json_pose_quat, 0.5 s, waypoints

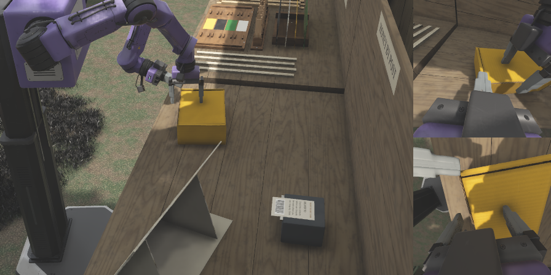R 465 53 90, 1 0 -100, 100 -2 1, 92. L 441 154 100, 90 -26 -34, -28 -96 0, 0. Base. Camera 470 -1543 1011, 3 82 -56, 100 -4 0
{"right": {"position": [0.465, 0.053, 0.090], "rotation": [0.005, 0.716, 0.699, 0.004], "gripper": 0.092}, "left": {"position": [0.441, 0.154, 0.100], "rotation": [0.082, 0.810, -0.113, 0.570], "gripper": 0.000}, "base": [0.000, 0.000, 0.000]}

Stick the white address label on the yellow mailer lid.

{"right": {"position": [0.465, 0.054, 0.130], "rotation": [0.000, 0.715, 0.699, 0.001]}, "left": {"position": [0.451, 0.152, 0.123], "rotation": [0.077, 0.811, -0.110, 0.569]}}
